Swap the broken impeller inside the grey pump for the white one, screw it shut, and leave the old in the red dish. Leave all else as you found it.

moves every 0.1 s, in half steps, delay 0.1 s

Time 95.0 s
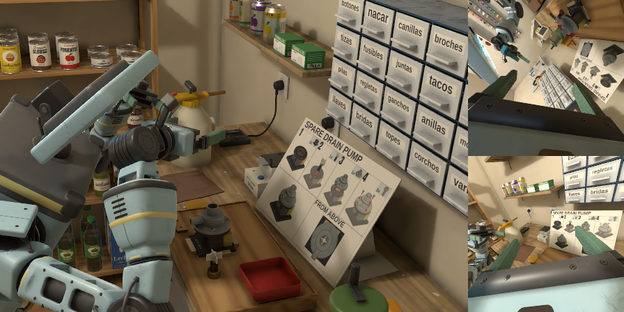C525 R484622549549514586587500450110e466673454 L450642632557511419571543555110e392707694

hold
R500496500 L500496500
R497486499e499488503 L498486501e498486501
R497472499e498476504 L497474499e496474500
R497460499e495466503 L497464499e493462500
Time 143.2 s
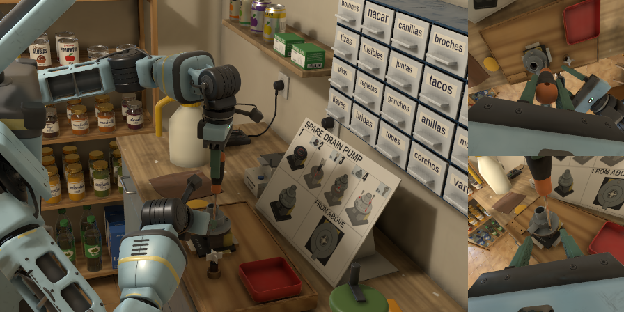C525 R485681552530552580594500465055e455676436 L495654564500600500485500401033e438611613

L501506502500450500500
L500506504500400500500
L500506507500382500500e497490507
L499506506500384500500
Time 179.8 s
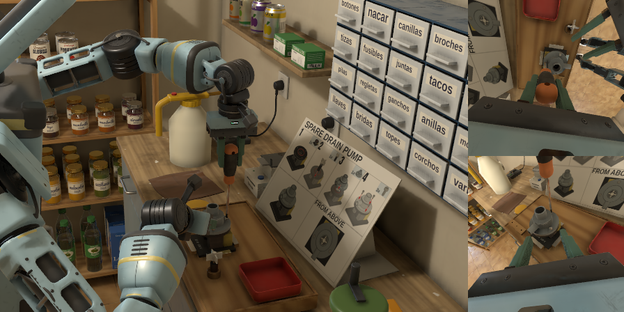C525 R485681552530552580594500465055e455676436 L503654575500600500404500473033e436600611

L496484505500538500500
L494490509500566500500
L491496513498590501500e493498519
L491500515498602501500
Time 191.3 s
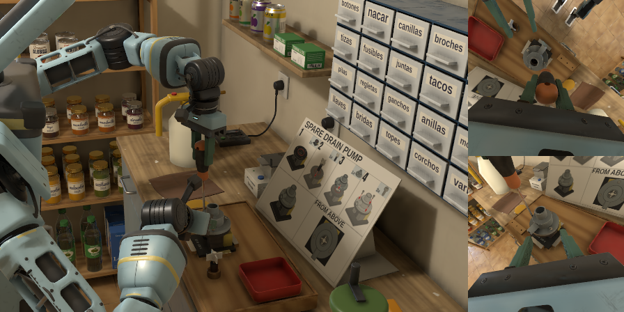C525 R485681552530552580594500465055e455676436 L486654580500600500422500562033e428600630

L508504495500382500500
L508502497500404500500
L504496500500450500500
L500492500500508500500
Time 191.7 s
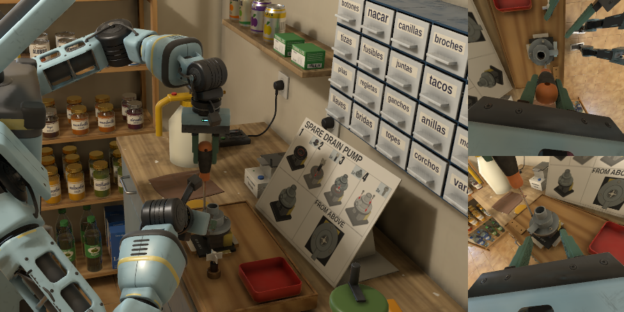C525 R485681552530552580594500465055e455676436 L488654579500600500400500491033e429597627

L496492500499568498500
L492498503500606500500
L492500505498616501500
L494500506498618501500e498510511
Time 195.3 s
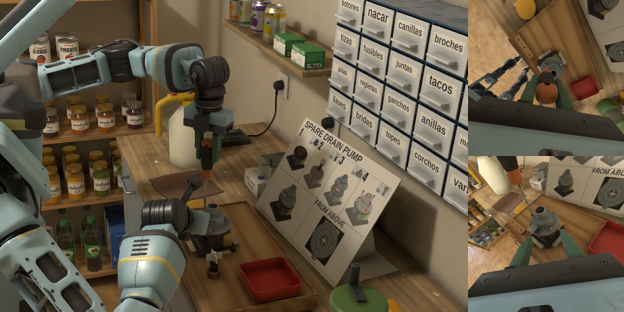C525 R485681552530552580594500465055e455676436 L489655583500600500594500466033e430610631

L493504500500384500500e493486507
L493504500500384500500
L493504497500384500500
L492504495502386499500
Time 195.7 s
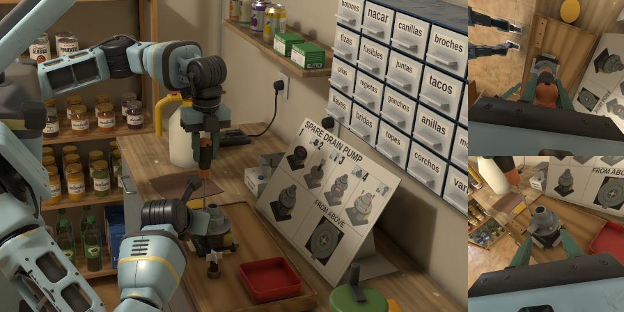C525 R485681552530552580594500465055e455676436 L487655583500600500587500550033e429607632

L494504494500388500500
L496504493500386500500
L497504492500386500500
L499504491500386500500e498484494
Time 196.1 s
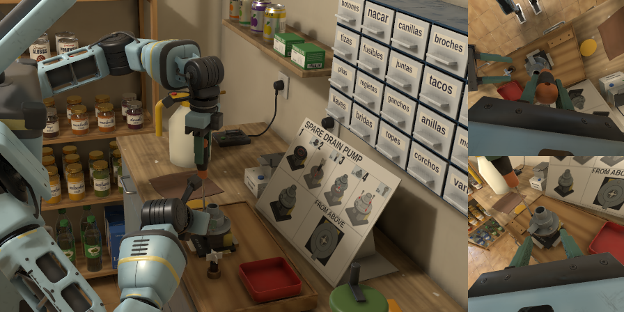C525 R485681552530552580594500465055e455676436 L486654582500600500520500598033e429605632

L502504492500384500500e499482491
L503504491500382500500
L505504492502382499500
L506504491502380499500
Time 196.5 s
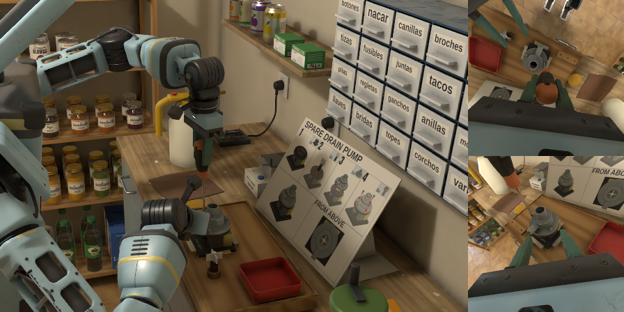C525 R485681552530552580594500465055e455676436 L486654580500600500438500579033e428601630

L508504495500378500500
L509504496500378500500
L508500497500402500500
L504494500500450500500
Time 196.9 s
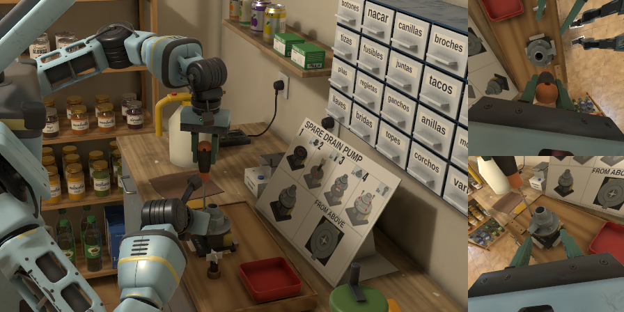C525 R485681552530552580594500465055e455676436 L488654579500600500401500512033e429598628

L500490500499508498500
L494492502499566498500
L491498504500604500500
L493500504500618500500
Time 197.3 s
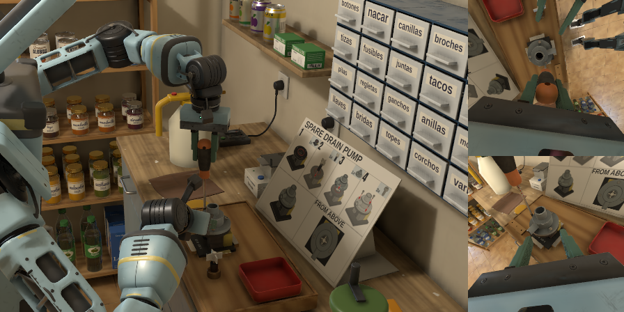C525 R485681552530552580594500465055e455676436 L487653579500600500401500513033e429598628

L494500506500620500500e498510511
L495502508498618501500e498510511
L497500509500616500500
L498500508500614500500
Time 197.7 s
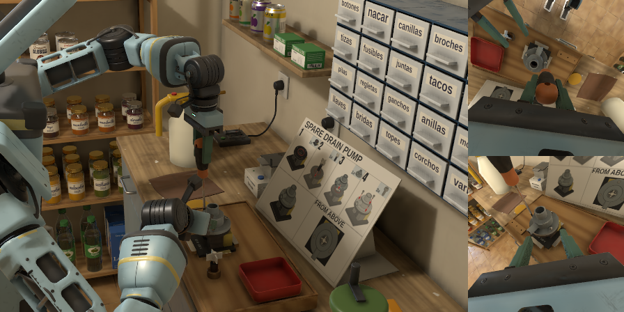C525 R485681552530552580594500465055e455676436 L486653580500600500457500590033e428601630

L500500507500614500500
L503500508498612501500
L504500507498612501500
L507502507500612500500
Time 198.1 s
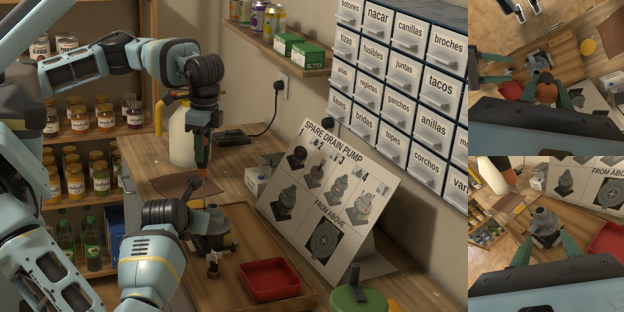C525 R485681552530552580594500465055e455676436 L486653582500600500541500591033e429604632

L506500506499614498500
L507500503499612498500e502506499
L508500502500612500500
L509500499500614500500
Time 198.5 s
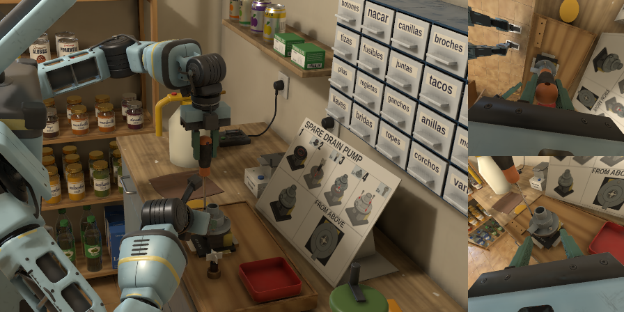C525 R485681552530552580594500465055e455676436 L488653583501600500596499529033e429607632

L508502497500614500500
L508500497500612500500
L507500496500612500500
L505500492500616500500
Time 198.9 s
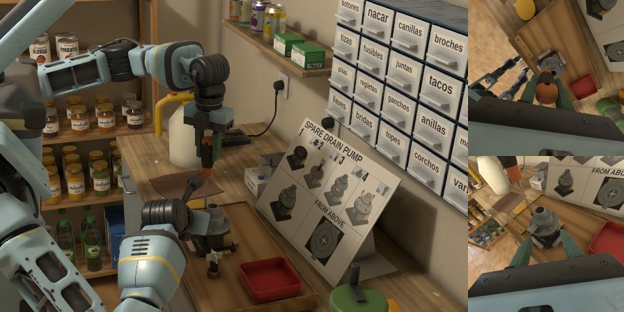C525 R485681552530552580594500465055e455676436 L489653583500600500585500447033e430609631

L503500491500618500500
L502500492500618500500
L500500493500614500500
L500506496500578500500
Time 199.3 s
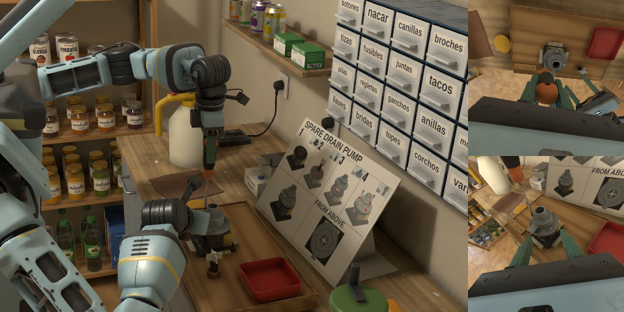C525 R485681552530552580594500465055e455676436 L490654581500600500513500401033e431611629

L499512498500532500500
L499510498
hold
hold
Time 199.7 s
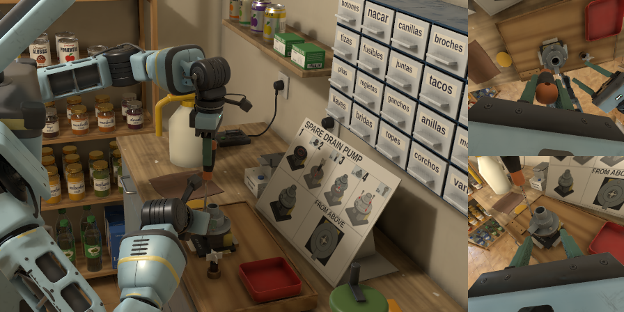C525 R485681552530552580594500465055e455676436 L490655581500600500488500401033e432612629

L500506504500450500500e498494504
L501506509500400500500
L499506510500380500500
L498506508500380500500
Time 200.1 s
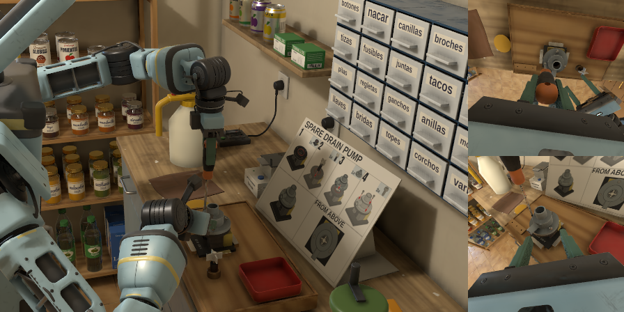C525 R485681552530552580594500465055e455676436 L490655582500600500535500406033e431611629

L495506508500382500500
L494506506500384500500e492488510
L492506505500386500500e489470509
L491506504500384500500e488470508
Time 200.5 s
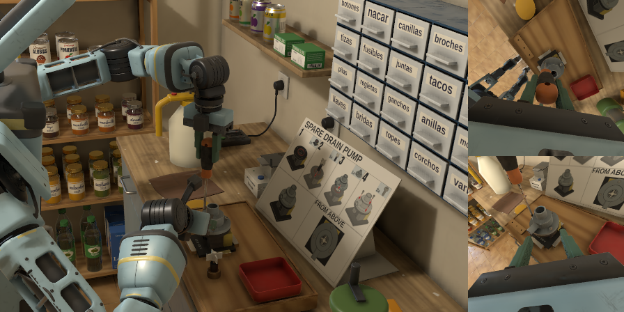C525 R485681552530552580594500465055e455676436 L489655583500600500594500466033e430609631

L491506501500384500500e492482505
L490506499501384502500e495488503
L492506498501384502500e497488502
L492506495500386500500
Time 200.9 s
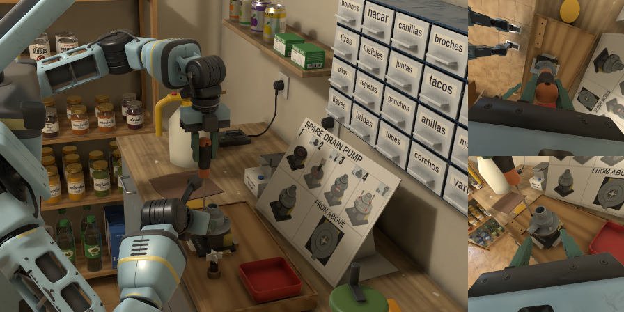C525 R485682552529552580594500465055e455676436 L487654583500600500587500549033e428604632

L492506495500386500500
L495506492501386502500
L496506491501384502500
L498506489501384502500
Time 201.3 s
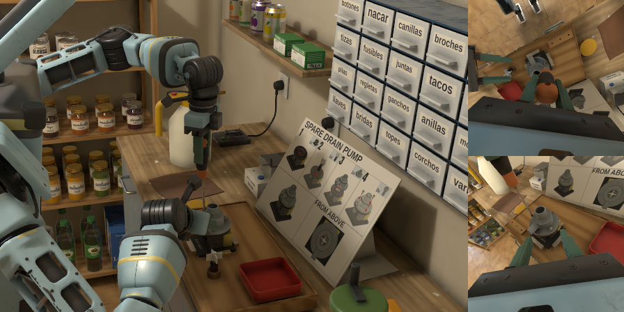C525 R485681552530552580594500465055e455676436 L486654582500600500521500598033e428601632

L499506491500384500500
L502506492500382500500e500480488
L505506492500378500500
L506506491501378502500
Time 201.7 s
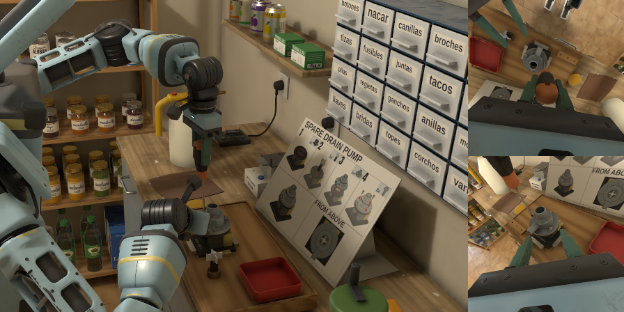C525 R485681552530552580594500465055e455676436 L486654580501600500438500579033e428597630

L507506493500380500500
L509506496500380500500
L508502497500402500500
L504496500500450500500
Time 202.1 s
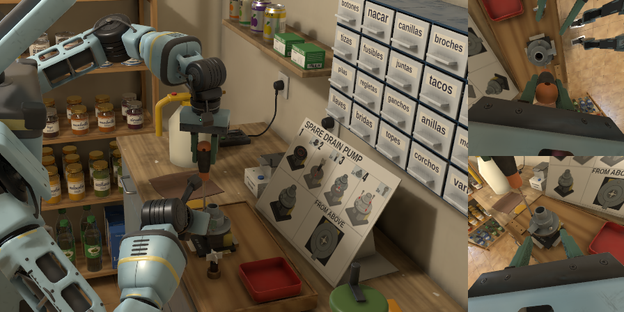C525 R485681552530552580594500465055e455676436 L488654578500600501400500503033e428594626

L498492501498506501500
L494492502498566501500
L492498503500604500500
L492502505499616498500e496514517
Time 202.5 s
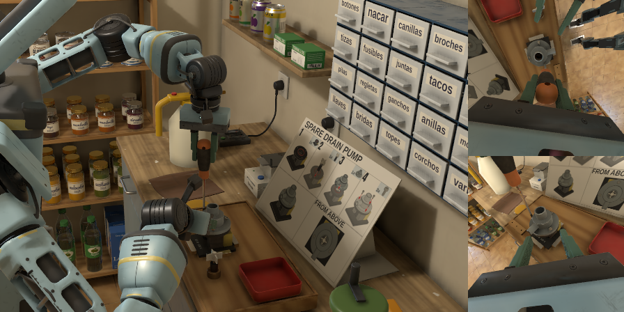C525 R485681552530552580594500465055e455676436 L487653579500600500403500524033e428594626

L493500507498618501500e495512515
L494500509498618501500
L497502509500616500500
L499500510500616500500
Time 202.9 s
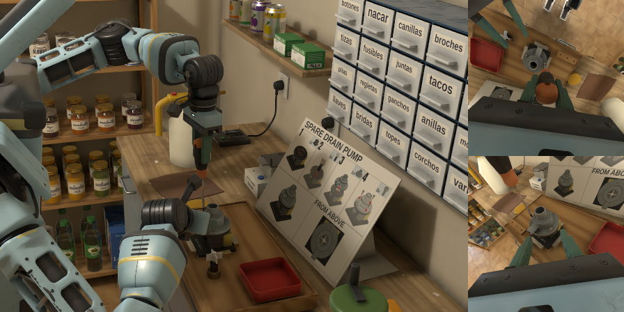C525 R485681552530552580594500465055e455676436 L486653580500600500458500591033e427597629

L501500509500612500500
L503500508498612501500
L504500507498612501500
L506500506498614501500e502510503
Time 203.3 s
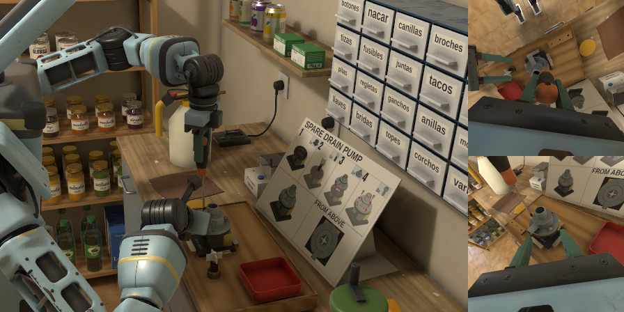C525 R485681552530552580594500465055e455676436 L486653582500600500531500595033e428601632

L507502507499614498500e501508502
L508500505499612498500
L508498502500612500500
L510504501500612500500
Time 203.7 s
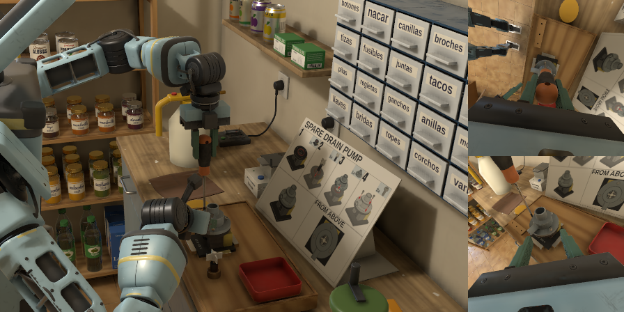C525 R485681552530552580594500465055e455676436 L487653583501600500592499539033e428604632

L511500498500614500500
L508500497500612500500
L506500494500612500500
L505500492500614500500
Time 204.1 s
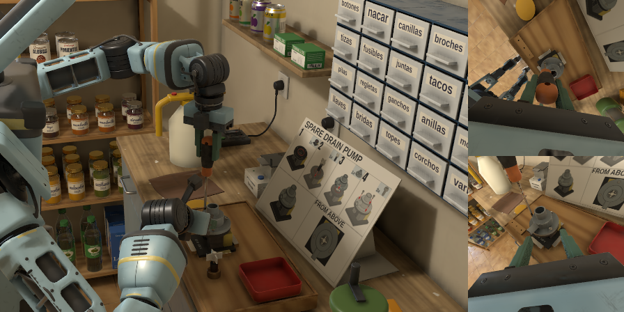C525 R485681552530552580594500465055e455676436 L489653583500600500585500447033e430607631

L505500490500616500500
L503500491500618500500e506502494
L502500492500614500500e504500495
L498506494500578500500
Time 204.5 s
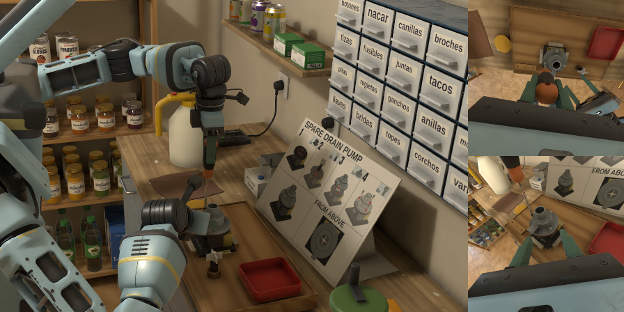C525 R485682552529552580594500465055e455676436 L490654581500600500513500401033e431609629

L498510497500532500500
L500510500
hold
hold
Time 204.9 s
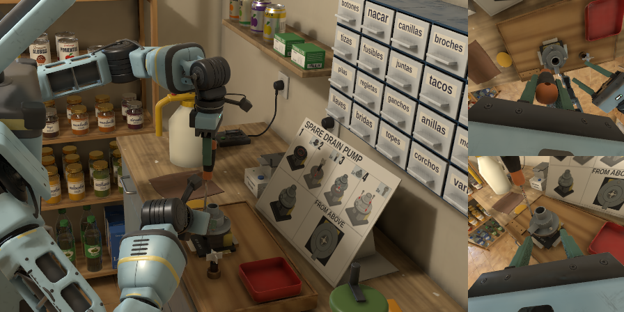C525 R485681552530552580594500465055e455676436 L490654581500600500488500401033e431610629

hold
L500506504500448500500
L501506509500398500500
L499506510500382500500
L498506508500380500500
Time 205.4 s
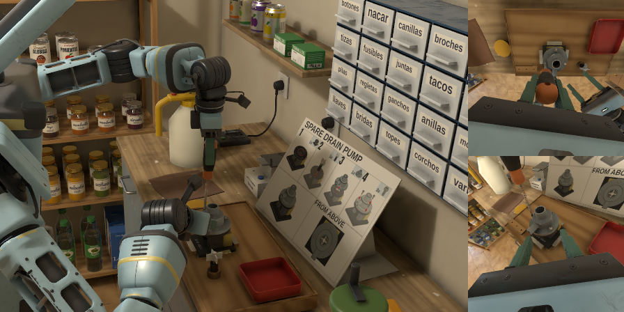C525 R485681552530552580594500465055e455676436 L490654581500600500524500403033e431609629

L495506508500382500500
L494506506500384500500
L493506504500384500500e492488510
L492506503500384500500e491486508
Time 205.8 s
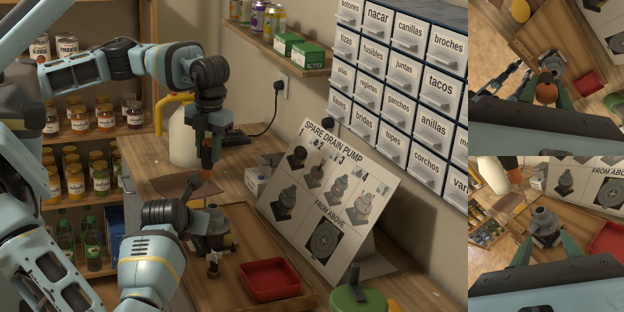C525 R485681552530552580594500465055e455676436 L489654583500600500590500456033e430608631

L491506501500384500500
L490506499500384500500
L492506498500386500500
L492506495500384500500
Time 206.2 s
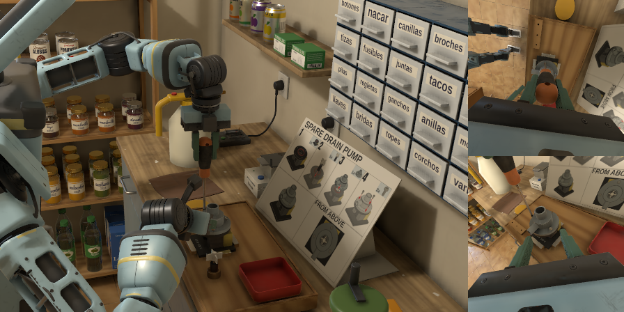C525 R485681552530552580594500465055e455676436 L487654583500600500596500529033e428605632

L494506494500384500500
L496506493500386500500
L497506492500386500500e498482494
L499506491501384502500e499478491
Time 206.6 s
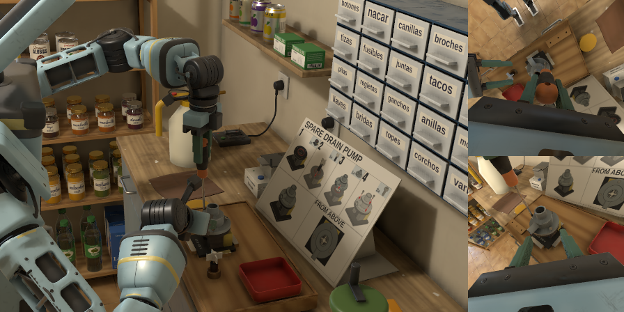C525 R485681552530552580594500465055e455676436 L486654582500600500531500595033e428603632

L501506490501382502500
L502506489502382499500
L503506491502380499500
L507506493500380500500
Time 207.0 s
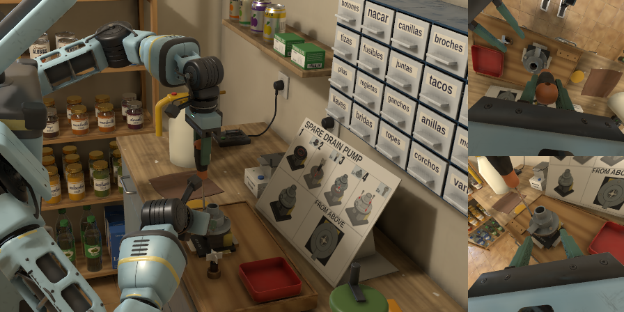C525 R485681552530552580594500465055e455676436 L486654580500600500457500590033e428598630

L508506495500378500500
L509506496500378500500
L508502497500402500500
L504496500500450500500
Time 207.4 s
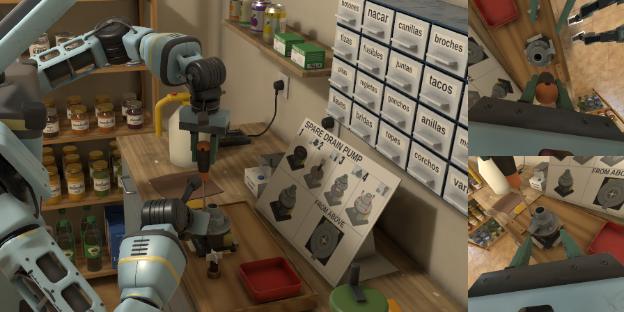C525 R485681552530552580594500465055e455676436 L487654579500600500401500512033e428595627

L500492500500508500500
L494492502498566501500
L491498504498604501500
L492502505499616498500e497512514
